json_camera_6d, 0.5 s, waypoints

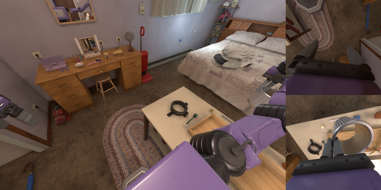R 680 -33 545, 0 68 73, 54 61 -57, 10. L -471 107 359, 0 68 73, -100 6 -6, 94. Base. Head -32 47. Camera 1485, 0 -69 -73
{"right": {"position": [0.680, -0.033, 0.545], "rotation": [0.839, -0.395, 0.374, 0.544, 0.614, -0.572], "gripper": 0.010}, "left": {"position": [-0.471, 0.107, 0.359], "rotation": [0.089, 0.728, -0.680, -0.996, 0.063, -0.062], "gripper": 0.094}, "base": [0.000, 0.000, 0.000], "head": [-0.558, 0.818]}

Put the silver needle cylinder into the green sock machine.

{"right": {"position": [0.677, -0.036, 0.546], "rotation": [0.839, -0.396, 0.373, 0.544, 0.604, -0.583], "gripper": 0.000}, "left": {"position": [-0.475, 0.107, 0.363], "rotation": [0.089, 0.725, -0.683, -0.996, 0.066, -0.060], "gripper": 0.094}, "base": [-0.006, 0.000, -0.044], "head": [-0.558, 0.818]}
